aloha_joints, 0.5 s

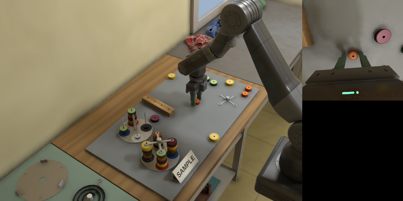R joints 9 52 82 0 46 -9, 576 -149 26, 0 0 -100, 0 -100 0, 41. Torso joints 449. Base. Camera -3 862 983, 50 -59 -63, -79 -60 -6
[0.158, 0.910, 1.434, -0.005, 0.798, -0.156, 0.37, 0.449, 0.000, 0.000, 0.000]

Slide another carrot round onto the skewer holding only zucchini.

[0.161, 0.912, 1.433, 0.006, 0.795, -0.168, 0.20, 0.449, 0.000, 0.000, 0.000]
